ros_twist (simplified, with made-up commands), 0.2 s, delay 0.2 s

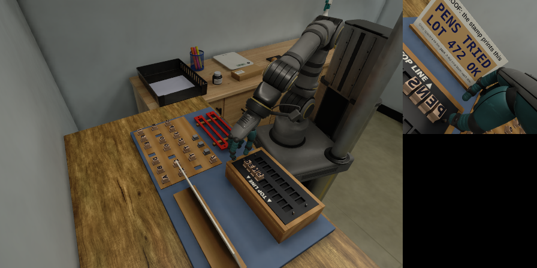R 397 227 116, 2 1 -100, 96 28 2, 11, tips 18 20 105, 17 58 106, 4 28 69. Base. Camera 601 609 550, -19 -73 -65, -96 27 -1

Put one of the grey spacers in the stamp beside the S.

twist: {linear: {x: 0.082, y: -0.163, z: -0.081}, angular: {x: 0.00, y: 0.02, z: -0.07}}
gripper: {position: 0.010}
thumb: {thumb_x: 0.000, thumb_y: 0.000, thumb_z: 0.000}
index: {index_x: 0.000, index_y: 0.000, index_z: 0.000}
middle: {middle_x: 0.000, middle_y: 0.000, middle_z: 0.000}
cmd_vel: {linear: {x: 0.000, y: 0.000}, angular: {z: 0.00}}
